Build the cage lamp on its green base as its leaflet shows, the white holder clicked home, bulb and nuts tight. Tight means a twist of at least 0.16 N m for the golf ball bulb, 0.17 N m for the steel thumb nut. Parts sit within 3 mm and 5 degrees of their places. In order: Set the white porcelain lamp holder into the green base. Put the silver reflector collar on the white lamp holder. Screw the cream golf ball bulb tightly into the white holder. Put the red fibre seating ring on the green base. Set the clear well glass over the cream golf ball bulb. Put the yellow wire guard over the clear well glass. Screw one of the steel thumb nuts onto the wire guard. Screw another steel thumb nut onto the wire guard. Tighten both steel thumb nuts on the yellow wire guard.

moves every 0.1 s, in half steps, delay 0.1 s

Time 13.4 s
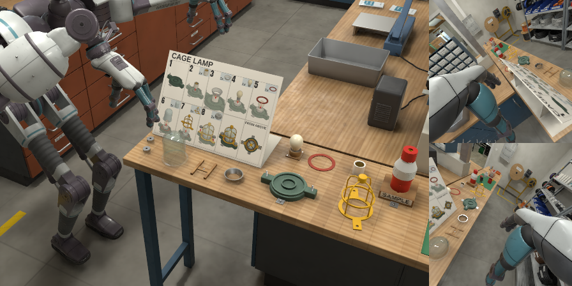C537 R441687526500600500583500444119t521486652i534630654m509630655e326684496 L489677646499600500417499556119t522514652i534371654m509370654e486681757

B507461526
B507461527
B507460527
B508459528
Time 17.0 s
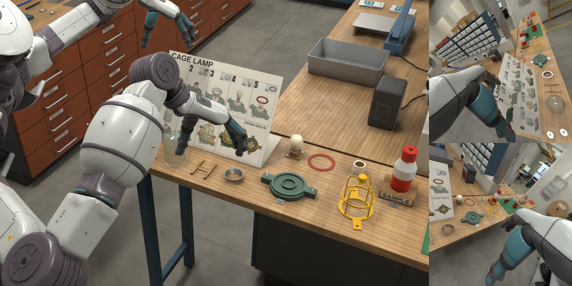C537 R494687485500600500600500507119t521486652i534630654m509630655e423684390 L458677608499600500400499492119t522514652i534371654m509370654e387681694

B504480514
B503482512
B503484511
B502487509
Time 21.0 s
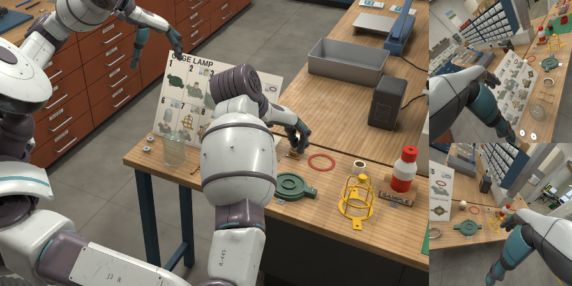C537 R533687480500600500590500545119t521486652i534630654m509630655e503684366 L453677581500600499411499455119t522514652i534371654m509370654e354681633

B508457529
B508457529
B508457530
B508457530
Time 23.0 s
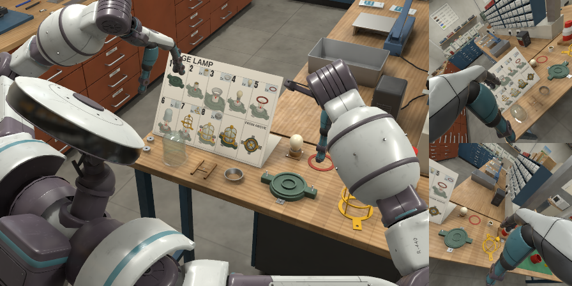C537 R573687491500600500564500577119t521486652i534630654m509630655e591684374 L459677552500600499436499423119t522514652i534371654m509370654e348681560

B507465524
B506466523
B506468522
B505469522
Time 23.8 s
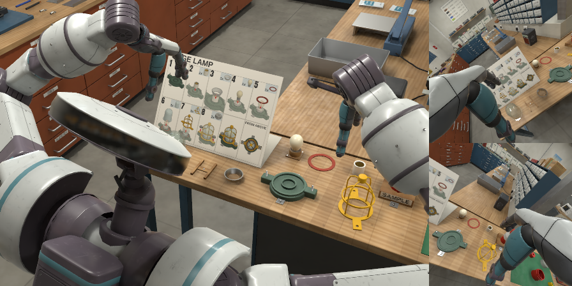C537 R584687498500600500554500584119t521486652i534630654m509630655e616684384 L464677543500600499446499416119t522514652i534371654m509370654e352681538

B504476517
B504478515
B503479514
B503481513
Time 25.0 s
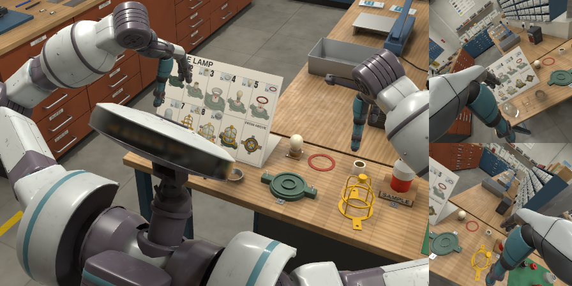C537 R592687504500600500545500589119t521486652i534630654m509630655e636684394 L468677538500600499455499411119t522514652i534371654m509370654e357681521

hold
hold
hold
hold
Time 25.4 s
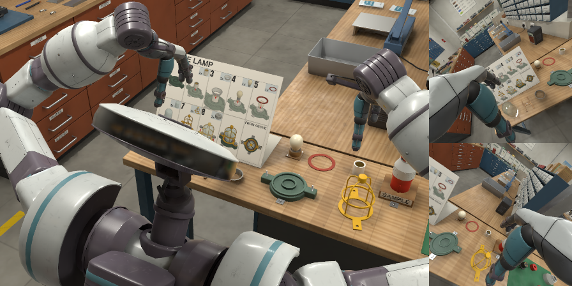C537 R593687505500600500545500589119t521486652i534630654m509630655e637684395 L468677537500600499455499411119t522514652i534371654m509370654e357681520

hold
hold
R500504500 L500504500e507512505
R499516502e501530509 L499516502e517538512
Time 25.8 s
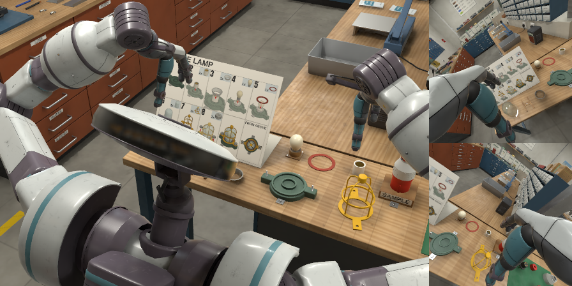C537 R592687505500600500545500589119t521486652i534630654m509630655e637684395 L468677537500600499455499411119t522514652i534371654m509370654e357681520

R501534503e500556517 L501534503e528568523
R501552503e501576522 L503552503e535588527
R503560503e500576517 L503558503e534592525
R499560502e502572513 L502560501499500502500e529590521
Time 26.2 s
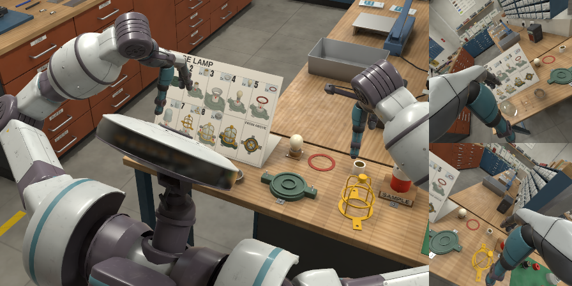C537 R593695505500600500545500589119t521486652i534630654m509630655e637694397 L468684538500600499455499411119t522514652i534371654m509370654e362693523

R498554499e502564511 L499554497e524580517
R499544497e502558511 L499546497e524572517
R499534497e502550513 L498534499e526560518
Re502534513 L498520499500500500500e521538514
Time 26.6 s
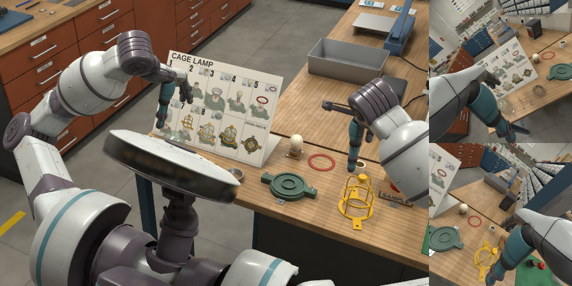C537 R593705505500600500545500589119t521486652i534630654m509630655e637707399 L468695538500600499455499411119t522514652i534371654m509370654e367710527

L501504498
R501496498
hold
hold
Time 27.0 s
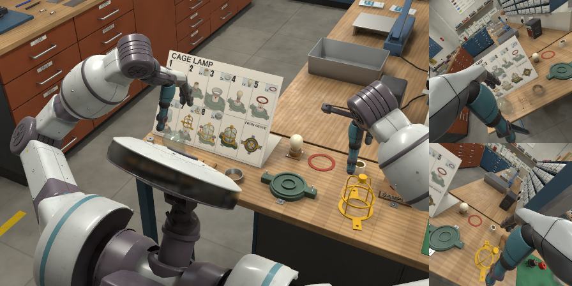C537 R592706505500600500545500589119t521486652i534630654m509630655e637712401 L468696537500600499455499411119t522514652i534371654m509370654e369714529

hold
R508510513t500502501i500497501m500498500 L509514503t500498501i500505501m500502500e489492494
R514518526t500505501i500494501m500494500 L520528505t500495501i500509501m500506500e481482489
R528530546t500509501i500491501m500491500 L537550509t500491501i500511500m500509500e477476488
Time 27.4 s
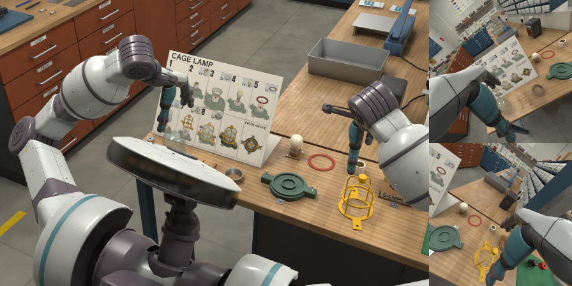C537 R593707506500600500545500589119t521487652i534629654m509629654e637712401 L469698538500600499455499411119t522513652i534374654m509371654e369714529

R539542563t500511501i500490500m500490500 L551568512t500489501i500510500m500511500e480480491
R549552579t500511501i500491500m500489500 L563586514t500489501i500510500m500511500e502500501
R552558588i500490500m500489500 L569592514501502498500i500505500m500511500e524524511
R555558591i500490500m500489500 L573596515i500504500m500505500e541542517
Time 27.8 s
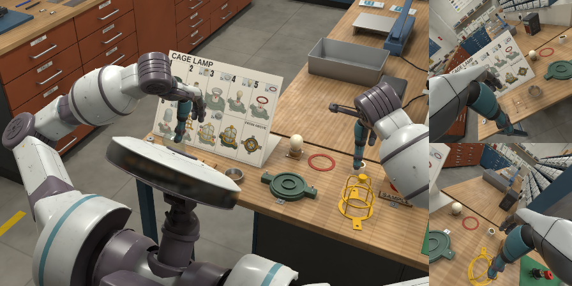C537 R601716519500600499545501589095t522501656i534615655m509616654e636715405 L479711540499600499455499411092t522499656i534388655m509385654e366710527

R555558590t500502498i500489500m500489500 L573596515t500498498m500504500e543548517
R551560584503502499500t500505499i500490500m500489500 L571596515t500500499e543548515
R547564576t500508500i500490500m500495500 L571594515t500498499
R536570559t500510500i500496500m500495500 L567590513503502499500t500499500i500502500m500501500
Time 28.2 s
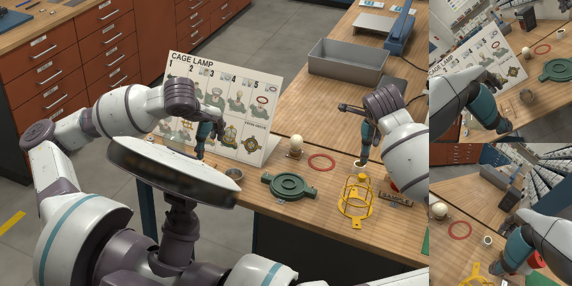C537 R612728537499600499545502589076t522506653i534602655m509602655e633720414 L494731543499600499455499411087t522497653i534390655m509390654e375719531

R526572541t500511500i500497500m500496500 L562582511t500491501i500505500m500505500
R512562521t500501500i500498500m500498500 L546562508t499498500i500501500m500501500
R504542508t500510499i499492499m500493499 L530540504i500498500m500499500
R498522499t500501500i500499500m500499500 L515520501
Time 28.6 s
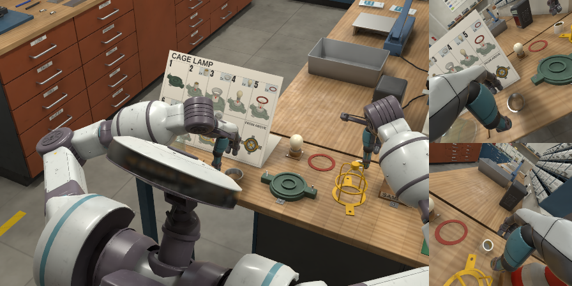C537 R617741545500600499546501589063t522514654i534597655m509598655e631725417 L505745546499600499454499411079t522492654i534393655m509392654e384728533

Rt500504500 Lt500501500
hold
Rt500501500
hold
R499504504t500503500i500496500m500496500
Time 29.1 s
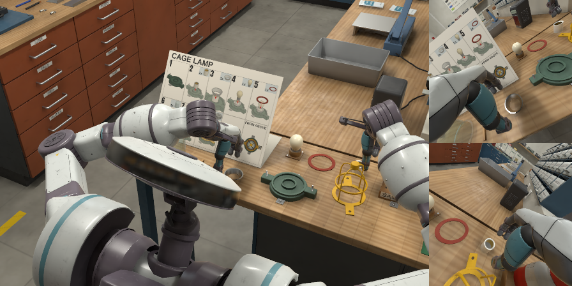C537 R616742545500600500546500589058t522519653i534597655m509597655e631727416 L506747546500600500454500411083t521494653i534390655m509391654e385730534

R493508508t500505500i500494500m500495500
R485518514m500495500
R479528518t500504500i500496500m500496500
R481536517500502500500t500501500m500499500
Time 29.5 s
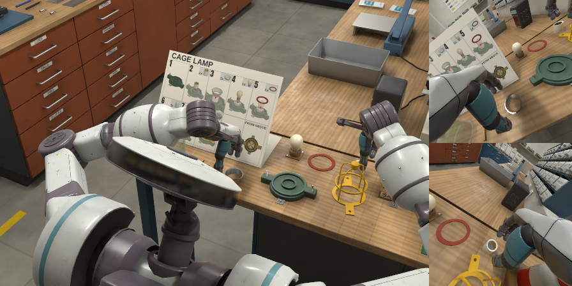C537 R614745546500600500546500589048t522523653i534591655m509592654e631727417 L506747545500600500454500411083t521494653i534390655m509391654e385730534

R488536511t500510499i499494499m500495499
R494528504t500502500i500500499m500499500
R497518501i500501500
R500510500
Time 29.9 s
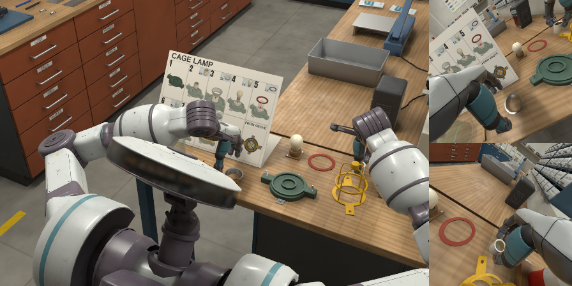C537 R612751548500600500546500589040t522528653i533588654m509589654e630730419 L506747546500600500454500411083t521494653i534390655m509391654e385730534

hold
hold
Rt500502500i500498500m500498500
Rt500505500i500495500m500495500
Rt500509500i500492500m500492500
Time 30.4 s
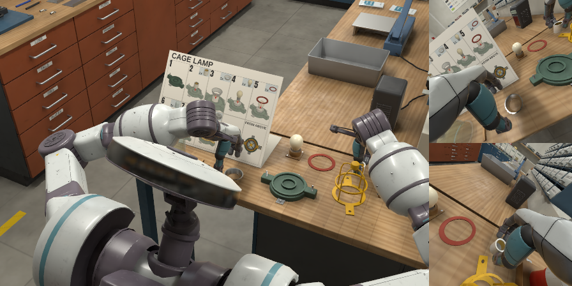C537 R612752548500600500546500589042t522527653i534589655m509589654e629731418 L506747546500600500454500411083t521494653i534390655m509391654e385730534

Rt500511500i500490500m500490500
Rt500502500i500499500m500500499
Rt501510497i499496498m500497498
Rt502521493i498491497m500493496
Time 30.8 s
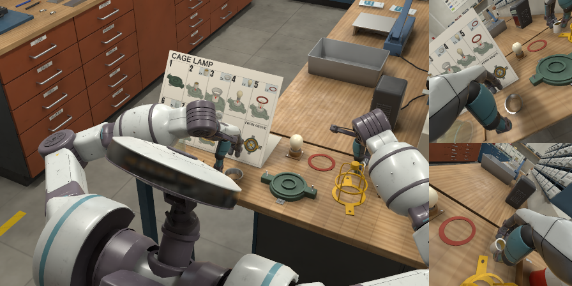C537 R612752548500600500546500589030t522533654i534583655m509582655e630731418 L506747546500600500454500411083t521494653i534390655m509391654e385730534

Rt502525491i498488496m500489496
Rt502523492
Rt503524493i498484496m499487496
Rt503524493
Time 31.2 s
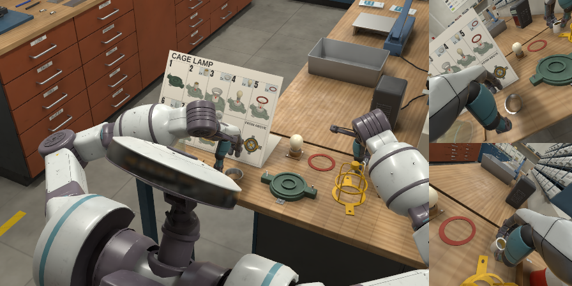C537 R612752548500600500546500589027t521536652i533583654m509583654e629731418 L506747546500600500454500411083t521494653i534390655m509391654e385730534

hold
hold
R496494499 L494492500500502500500
R489488496 L484480498500506500500
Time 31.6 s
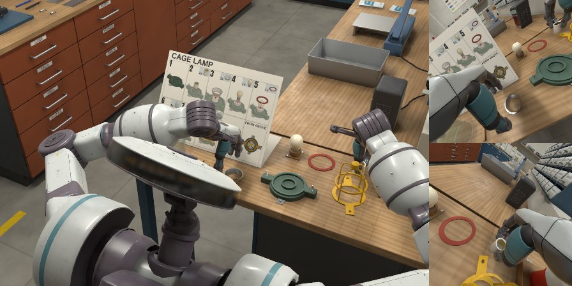C537 R612752548500600500546500589026t521535653i533582655m508581654e629731418 L506747546500600500454500411083t521494653i534390655m509391654e385730534

R469480491 L466464499500512500500e464474489
R447476483 L454450499500516500500e444466484
R419476476 L444438497500520500500
R403480470 L439432498500522500500
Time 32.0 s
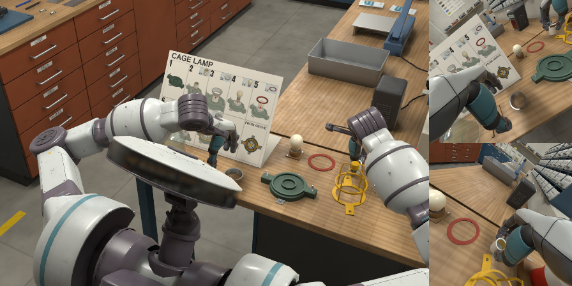C537 R607749547500600500546500589026t521535653i533582655m508581654e629730419 L500740545500600500448500415083t521494653i534390655m509391654e378725532

R391482466 L441434498500520500500
R389484465e486510527 L448442498498518499500
R389484465e484508533 L460458499498514499500
R389484465 L475472500500510500500
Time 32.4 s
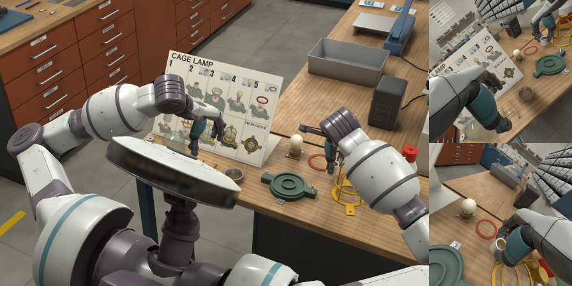C537 R586745540501600501546499589026t521535653i533582655m508581654e628730422 L489727545500600501436501423083t521494653i534390655m509391654e366719527

R389486465 L487486500
R393488466
R408494472
R429500479e487488531
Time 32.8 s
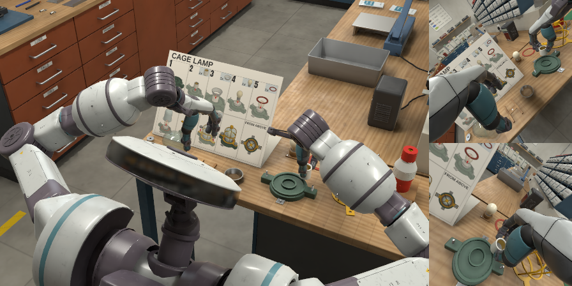C537 R564742533501600501546499589026t521535653i533582655m508581654e624731430 L485723545500600501433501426083t521494653i534390655m509391654e363717525

R456508487e497480516
R477508492e502478505
Re502488501
R498502499t504526492m500489496
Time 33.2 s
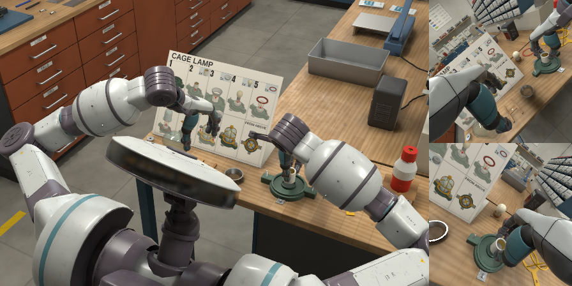C537 R553743529501600500546499589026t521535653i533582655m508581654e623728434 L485723545500600501433501426083t521494653i534390655m509391654e363717525

R499500502499500502500
hold
hold
R502502501
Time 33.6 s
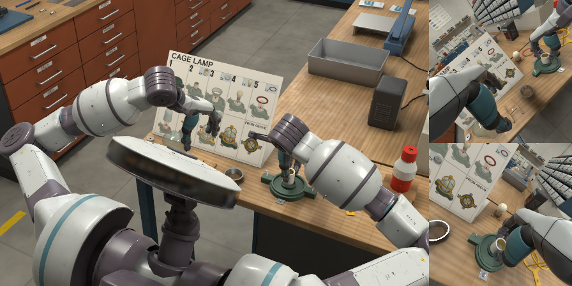C537 R553744529500600500546500589026t521535653i533582655m508581654e623728434 L485723545500600501433501426083t521494653i534390655m509391654e363717525

R504502501501500503500
R504506501503500503500
R504508501503500503500
R504512501
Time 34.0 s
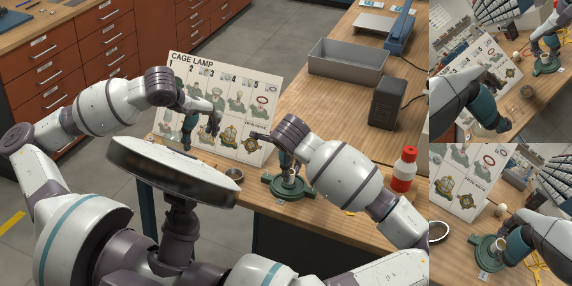C537 R553744530499600501546500589026t521535653i533582655m508581654e623728433 L485723545500600501433501426083t521494653i534390655m509391654e363717525

R502512501
R500514500
R500516500
R498520499
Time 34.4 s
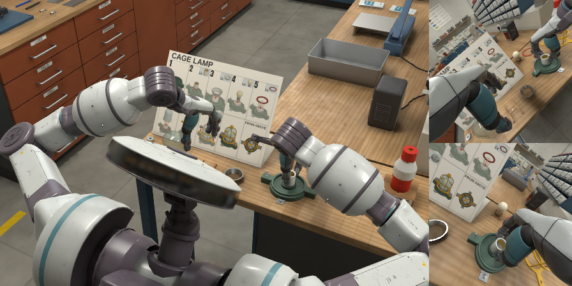C537 R554747530498600501546500589026t521535653i533582655m508581654e624730432 L485723545500600501433501426083t521494653i534390655m509391654e363717525

R498524499
R500526500 L501502503
R500526500
R500522500
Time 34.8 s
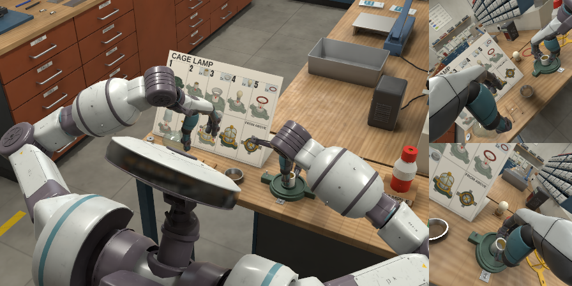C537 R554748530498600502546499589026t521535653i533582655m508581653e624731431 L485723544500600501433501426083t521494653i534390655m509391654e363717525

R499520502t503526492i499487496
R499514502
R500506500
R500498500
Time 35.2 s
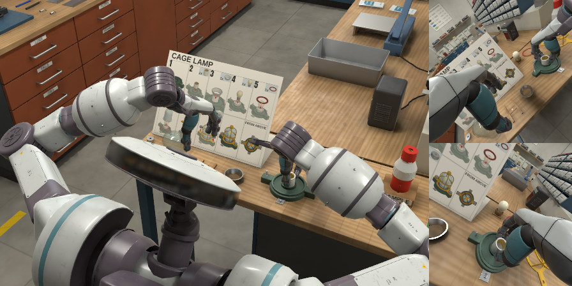C537 R554748530498600502547499588026t521535653i534582654m508581653e624731431 L485723544500600501433501426083t521494653i534390655m509391654e363717525

R499492502
hold
hold
R498494499
hold
